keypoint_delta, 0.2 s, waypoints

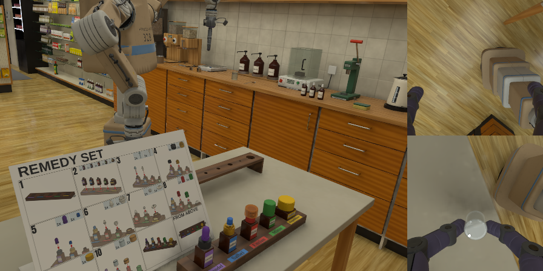R -201 509 1011, 0 100 0, -31 0 95, 21, tips 0 -19 145, 0 19 146. L 36 129 1774, 0 100 0, -3 0 -100, 126, tips 0 75 146, 0 -74 147. Base. Camera 547, 2 33 94, 100 -6 0

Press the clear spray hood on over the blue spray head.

R519468513498501515500501484t500513495i500482493 L500500500 B500500500
